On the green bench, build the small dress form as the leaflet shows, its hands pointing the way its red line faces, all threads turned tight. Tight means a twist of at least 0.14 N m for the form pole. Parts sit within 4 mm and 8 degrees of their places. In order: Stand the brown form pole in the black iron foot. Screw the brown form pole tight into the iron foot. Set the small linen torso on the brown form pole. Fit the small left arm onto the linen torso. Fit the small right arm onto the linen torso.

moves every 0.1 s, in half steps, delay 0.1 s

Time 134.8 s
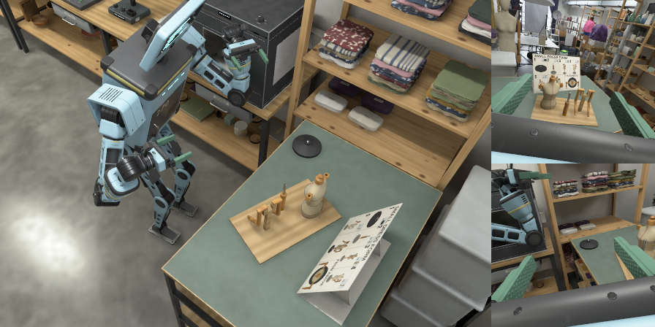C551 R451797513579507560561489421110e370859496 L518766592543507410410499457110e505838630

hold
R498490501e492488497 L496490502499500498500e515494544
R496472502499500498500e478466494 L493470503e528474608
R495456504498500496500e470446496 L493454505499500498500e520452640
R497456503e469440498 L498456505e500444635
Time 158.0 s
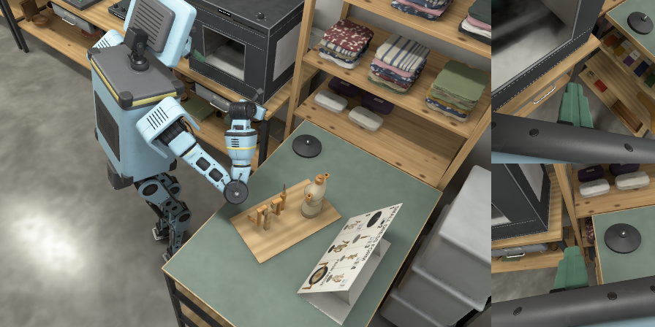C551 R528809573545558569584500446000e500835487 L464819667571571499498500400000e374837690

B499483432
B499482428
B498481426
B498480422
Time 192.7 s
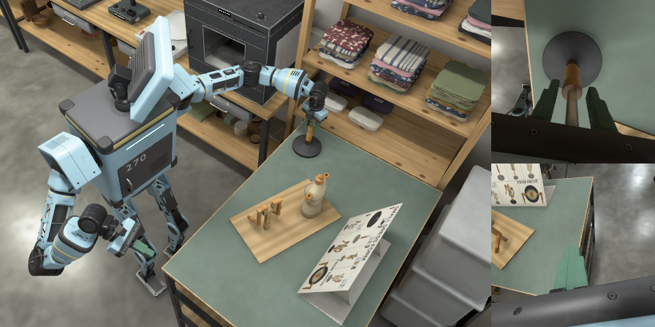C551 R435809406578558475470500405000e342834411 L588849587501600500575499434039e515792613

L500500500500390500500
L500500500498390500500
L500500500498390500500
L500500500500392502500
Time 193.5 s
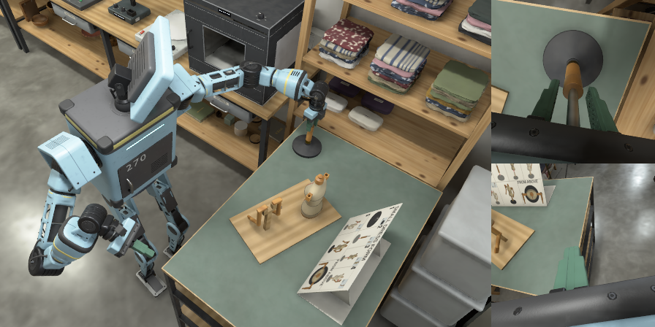C551 R435809406578558475470500405000e342834411 L588849587500600500564500577039e515793612

hold
L500500500500500500500
L500500500500500500461
hold
hold
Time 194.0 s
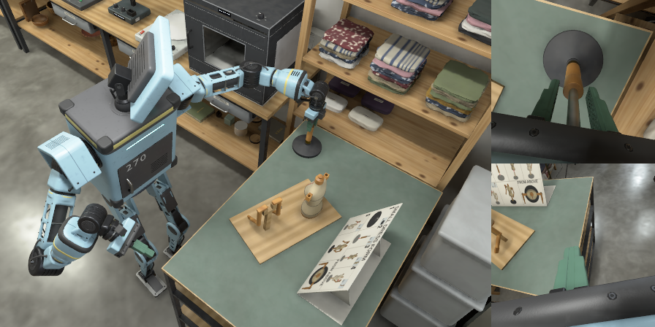C551 R435809406578558475470500405000e342834411 L588849587500600500561500579035e515793612

hold
L500500500500508500500
L500500500500546500500e500492502
L500500500500588500500
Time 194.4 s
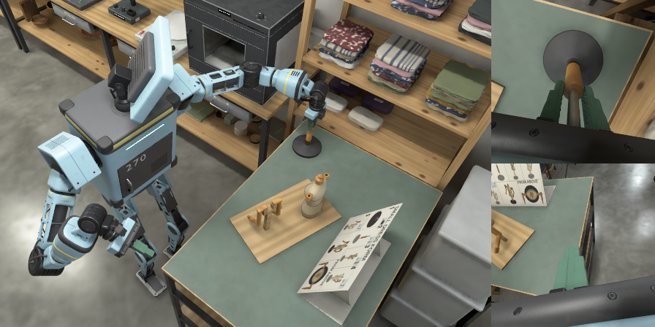C551 R435809406578558475470500405000e342834411 L588849587500600500563500578026e515793612

L500500500500606500500
L500500502500608500500
L502500502500612500500
L502500502500610500500
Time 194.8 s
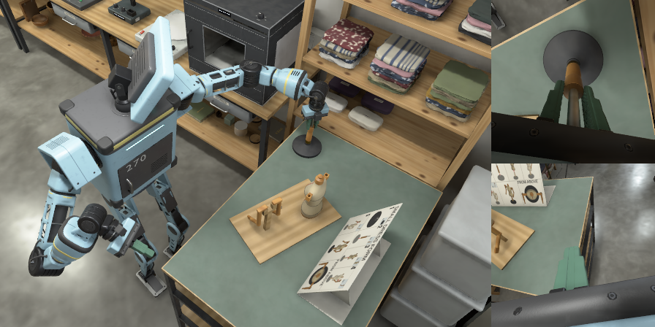C551 R435808406578557475470500405000e342835410 L588849587500600500599500516026e515792613

L502500502500610498500
L504500503500608498500
L504500501500610498500
L504500501500610498500
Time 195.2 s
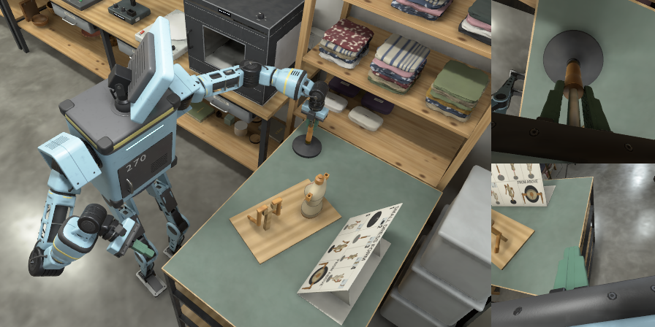C551 R435809406578557475470500405000e342835410 L588849587500600499578500438026e515792613

L504500501500610498500
L504500501500608498500
L506500501500610498500
L506500499500610498500
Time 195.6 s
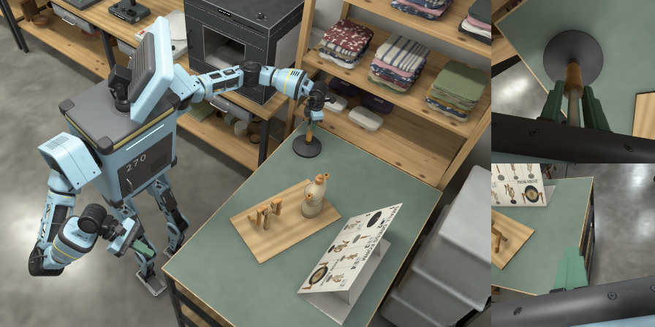C551 R435808406578557475470500405000e342835410 L587849587500600500507500400026e515793613

L506500499500610498500
L504500499500608498500e502492500
L505500497500612498500
L505500497500610498500
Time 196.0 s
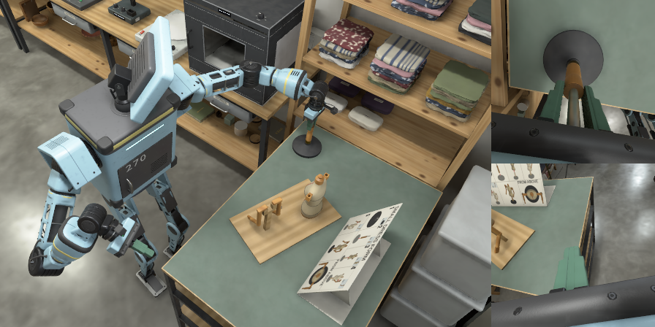C551 R435808406578557475470500405000e342835410 L587849588500600500431500428026e515792613

L505500497498610498500
L505500497498610500500
L503500496500610500500
L503500496500612500500
